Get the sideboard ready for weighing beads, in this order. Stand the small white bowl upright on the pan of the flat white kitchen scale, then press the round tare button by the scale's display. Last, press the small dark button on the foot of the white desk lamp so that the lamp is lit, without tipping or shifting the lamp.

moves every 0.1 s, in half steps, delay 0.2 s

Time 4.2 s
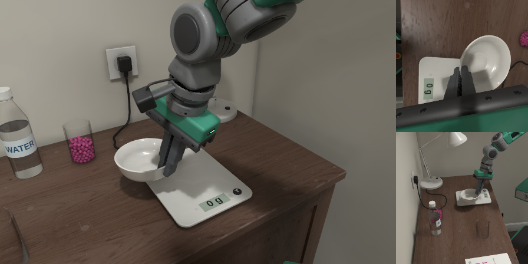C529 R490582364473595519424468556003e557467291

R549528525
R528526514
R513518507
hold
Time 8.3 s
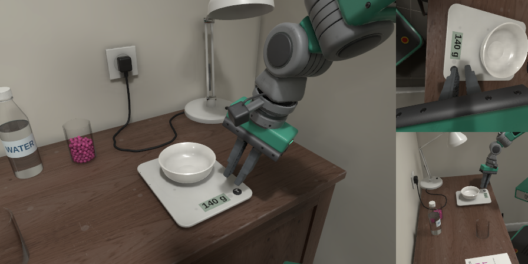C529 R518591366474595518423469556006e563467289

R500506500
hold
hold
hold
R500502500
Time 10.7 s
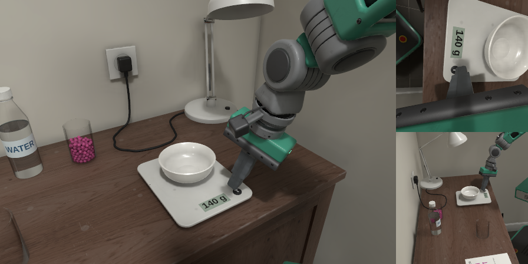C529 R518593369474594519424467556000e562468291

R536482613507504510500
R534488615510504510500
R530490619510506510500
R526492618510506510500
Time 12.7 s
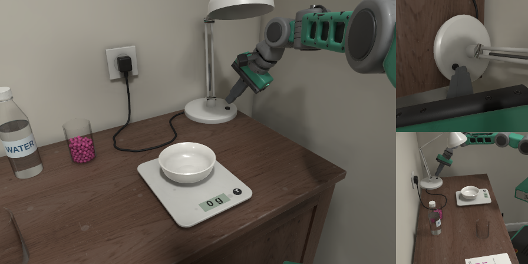C529 R523591465458582538439443555000e565520352

hold
hold
R499502499
R496502496
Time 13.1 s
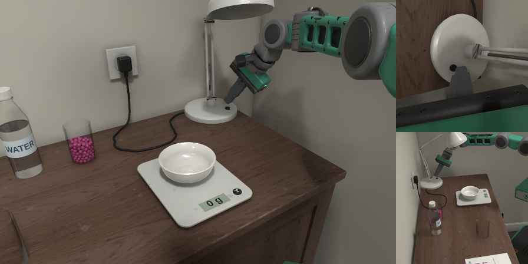C529 R522591466457582538439443555000e565521352

R493504493
R493506493
R494508494
R496508496
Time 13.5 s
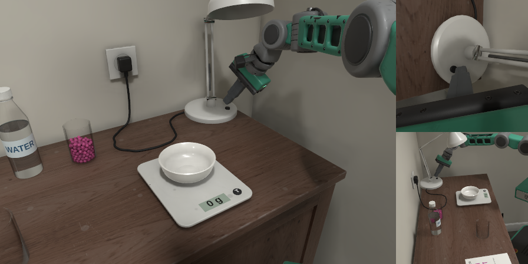C529 R521592465457582538439443555000e564519351

R496510496
R499510499
R500510500
R500510500
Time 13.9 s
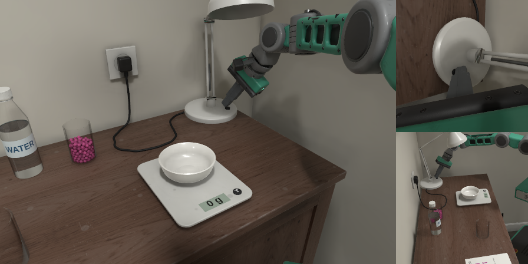C529 R520593465457582538439443555000e564519351

R501512499
R500514500
R500500500
hold
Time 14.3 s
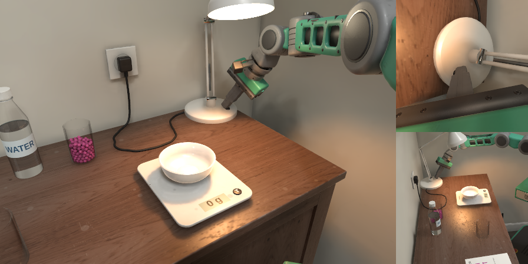C529 R520594465457582539439442554000e564519351

hold
hold
hold
hold
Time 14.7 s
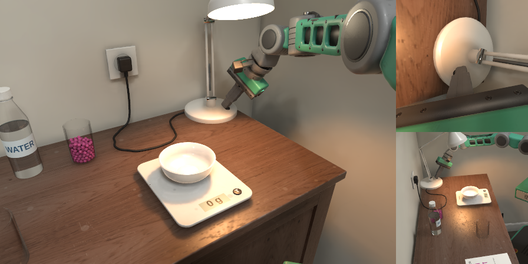C529 R520594465457582538439443555000e564519351

R513484490
R527468476500500500540
R550452457500500500540
R566450441500500500540
R578456431499500499540
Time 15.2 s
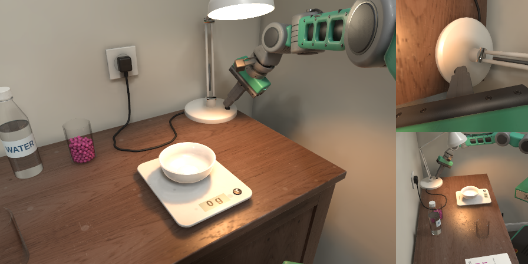C529 R524591462457582539439442554000e566510348

R581462426497498500540
R580470427497498500540
R576476434497500500540
R558484448499500499540
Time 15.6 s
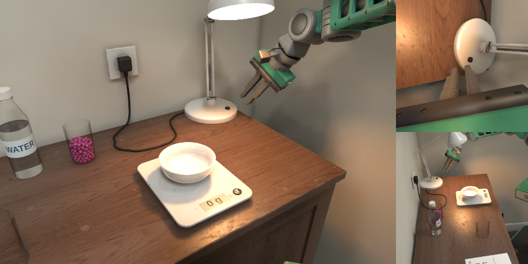C529 R536583451457582539439442554019e571497339

R540490464499500499540
R520496480499498499534
hold
hold
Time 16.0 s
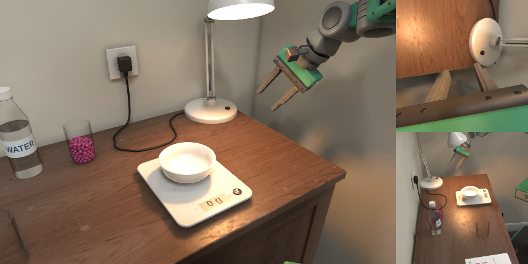C529 R547580440457582539439442554055e575488331

hold
hold
hold
hold
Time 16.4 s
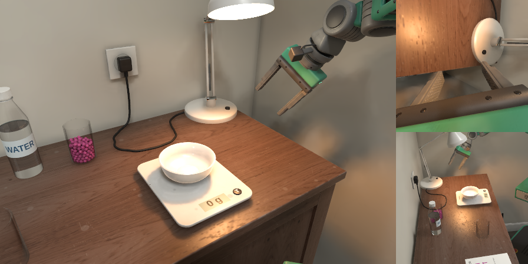C529 R548580440457582538439443554080e576488331

hold
hold
hold
hold
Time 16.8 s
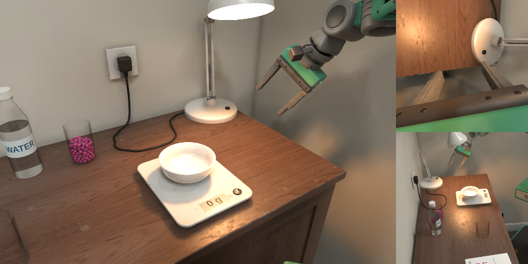C529 R548580440457582538439443554080e576488331

hold
hold
hold
hold
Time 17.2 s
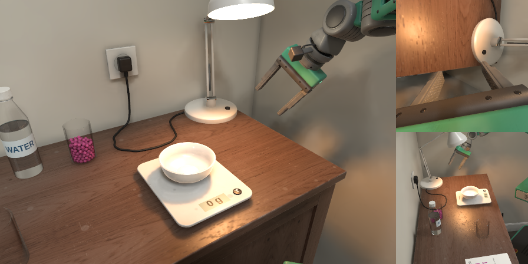C529 R548580440457582538439443554080e576488331

done
